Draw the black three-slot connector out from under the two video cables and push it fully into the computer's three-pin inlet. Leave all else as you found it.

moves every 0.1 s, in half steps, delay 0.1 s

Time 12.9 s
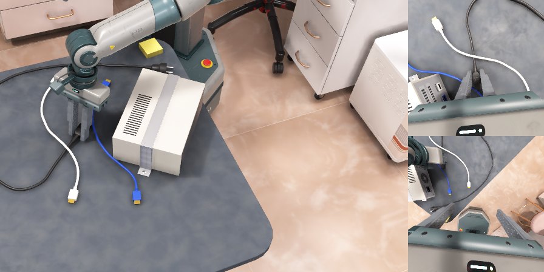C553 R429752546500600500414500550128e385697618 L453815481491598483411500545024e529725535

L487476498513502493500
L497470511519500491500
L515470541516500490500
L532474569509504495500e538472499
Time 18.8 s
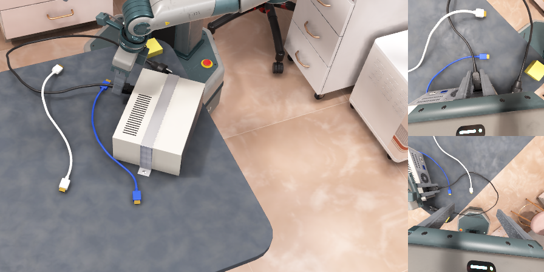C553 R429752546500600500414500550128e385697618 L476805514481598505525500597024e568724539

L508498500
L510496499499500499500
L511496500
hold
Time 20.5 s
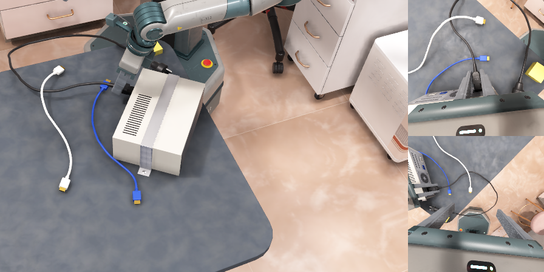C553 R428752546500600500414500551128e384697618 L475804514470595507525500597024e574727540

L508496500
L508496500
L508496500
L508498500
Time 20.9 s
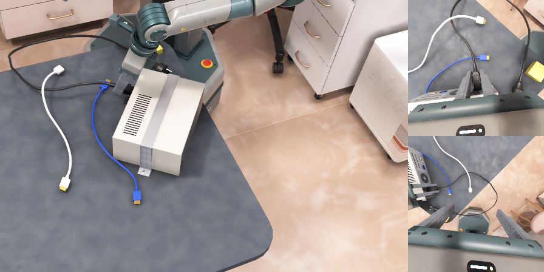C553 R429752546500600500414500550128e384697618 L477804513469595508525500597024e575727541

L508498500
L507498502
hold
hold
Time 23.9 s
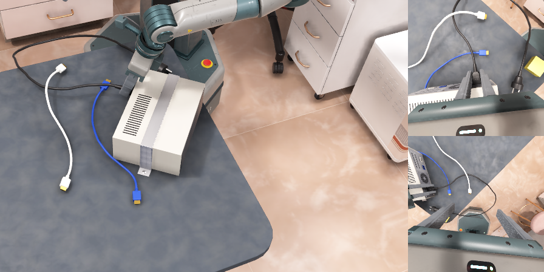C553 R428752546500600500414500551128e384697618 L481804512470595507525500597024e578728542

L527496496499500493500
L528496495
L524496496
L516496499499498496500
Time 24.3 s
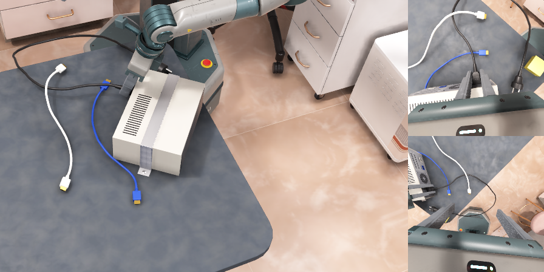C553 R428752546500600500414500551128e384697618 L481804512470595507525500597024e579727542

L508496500500498497500
L503496503500498500500
L500496503
R497498506 L498496504
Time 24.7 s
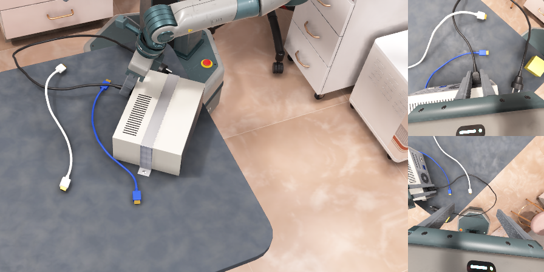C553 R429752546500600500414500550128e385697618 L481804512469595507525501597024e579727542

hold
R497498506
R496498504
R496498504
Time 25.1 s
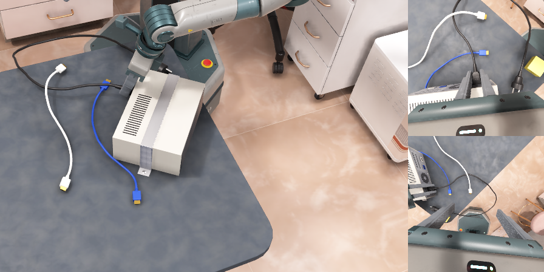C553 R429752546500600500414500550128e385697618 L481804512469595507525501597024e579727542

L498496504500500500522
hold
L500498503
R500498503
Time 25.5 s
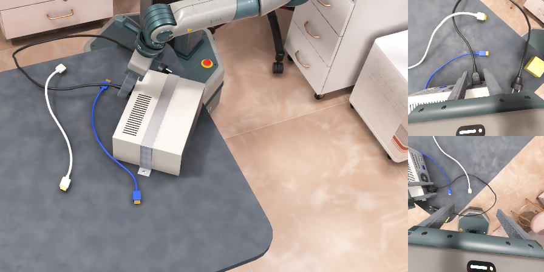C553 R428752546500600500414500551128e384697618 L480804513469595507525501597046e578727542

R503498503 L504498502
L500488503
L494478506
R500498503 L484466507500500494500
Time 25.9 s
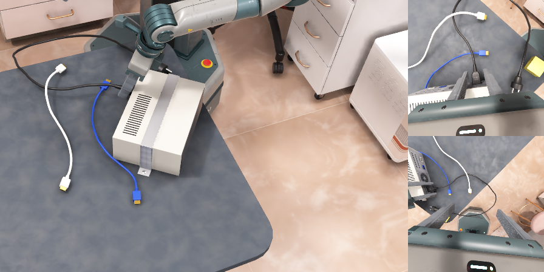C553 R429752546500600500414500550128e384697618 L480803513469595507525501597046e578727542

L477460508497500489500
L464452509495500480500e432454484
L457448513494500473500e411444482
L454446513492500469500e396438484
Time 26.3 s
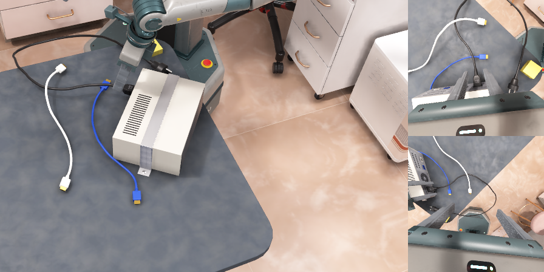C553 R429752546500600500414500550128e384697618 L476797514476597506525500597046e573723541

L454448513492500469500e394444488
L462458512494500473500e404454492
L469466511495500480500
L481478507496500487500
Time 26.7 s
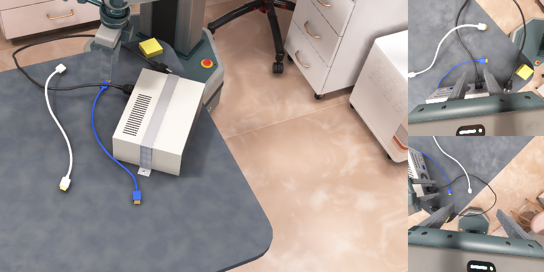C553 R429752546500600500414500550128e384697618 L469789515493600502525500597046e557713539

hold
hold
hold
hold
hold
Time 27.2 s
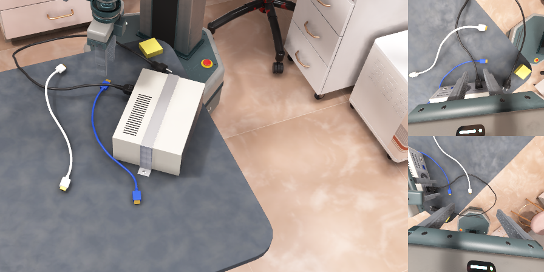C553 R429752546500600500414500550128e385697618 L468787516497600501525500597046e551710539

L497498503
hold
hold
hold
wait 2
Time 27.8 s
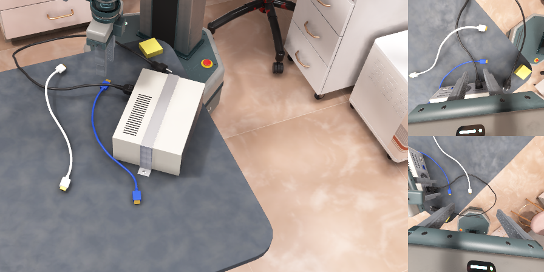C553 R429752546500600500414500550128e385697618 L467788516497600501525500597046e551710539

hold
hold
hold
hold
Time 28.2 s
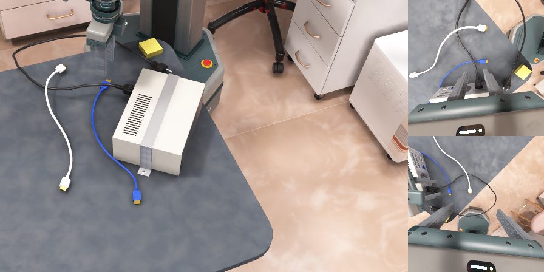C553 R429752546500600500414500550128e385697618 L467788516497600501525500597046e551710539

done
